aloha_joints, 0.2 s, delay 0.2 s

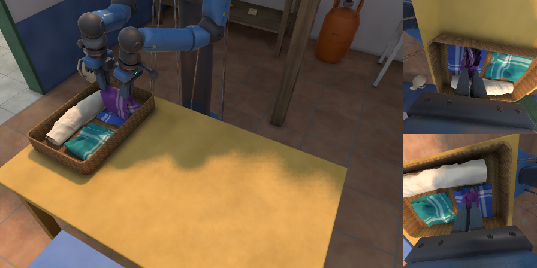R joints -22 2 108 -1 -108 -68, 423 -81 135, 4 0 -100, -100 0 -4, 10. L joints -23 2 106 12 -101 -64, 424 18 134, 4 -24 -97, 100 0 4, 11. Torso joints 763. Base. Camera 1043 638 810, -61 -32 -72, -47 88 2
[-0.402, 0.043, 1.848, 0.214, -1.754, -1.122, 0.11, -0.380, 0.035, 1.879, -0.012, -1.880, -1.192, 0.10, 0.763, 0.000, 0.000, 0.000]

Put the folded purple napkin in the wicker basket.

[-0.412, 0.008, 1.831, 0.200, -1.674, -1.134, 0.05, -0.391, 0.002, 1.860, -0.025, -1.800, -1.184, 0.06, 0.763, 0.000, 0.000, 0.000]
